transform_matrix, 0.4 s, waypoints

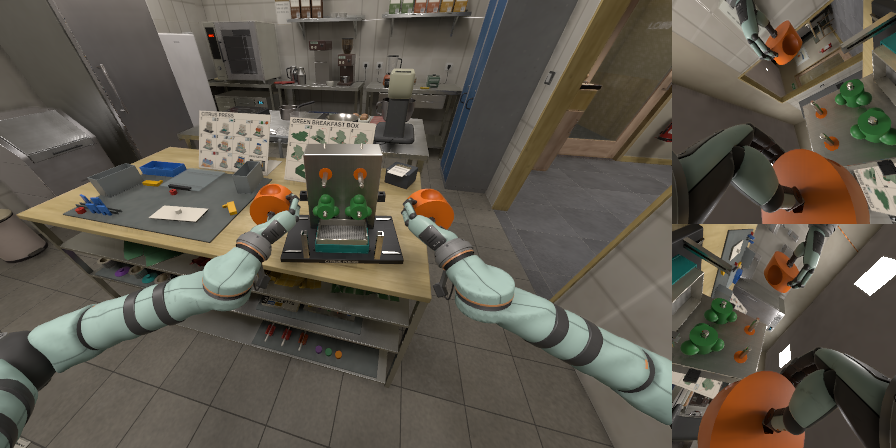R 564 -164 258, 98 -18 -11, 21 85 49, 33, tips 12 13 104, 18 58 105, 3 58 105. L 573 136 259, 98 19 -9, -20 85 -49, 33, tips 9 -12 104, 13 -57 105, 2 -57 105. Base. Camera 157 4 548, 78 3 -63, 3 -100 0
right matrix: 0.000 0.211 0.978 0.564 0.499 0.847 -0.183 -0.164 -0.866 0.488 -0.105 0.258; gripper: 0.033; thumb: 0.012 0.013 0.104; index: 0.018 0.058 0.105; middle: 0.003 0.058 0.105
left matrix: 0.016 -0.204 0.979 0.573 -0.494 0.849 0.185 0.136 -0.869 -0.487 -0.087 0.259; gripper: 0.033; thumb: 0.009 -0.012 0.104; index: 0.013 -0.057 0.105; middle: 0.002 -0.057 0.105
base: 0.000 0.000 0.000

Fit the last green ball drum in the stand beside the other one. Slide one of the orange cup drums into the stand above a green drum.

right matrix: 0.001 0.210 0.978 0.565 0.497 0.848 -0.182 -0.164 -0.868 0.486 -0.104 0.258; gripper: 0.018; thumb: 0.014 0.046 0.094; index: 0.017 0.036 0.097; middle: 0.004 0.045 0.100
left matrix: 0.049 -0.169 0.984 0.605 -0.479 0.861 0.171 0.053 -0.877 -0.480 -0.039 0.257; gripper: 0.018; thumb: 0.010 -0.047 0.093; index: 0.017 -0.033 0.096; middle: 0.003 -0.046 0.101
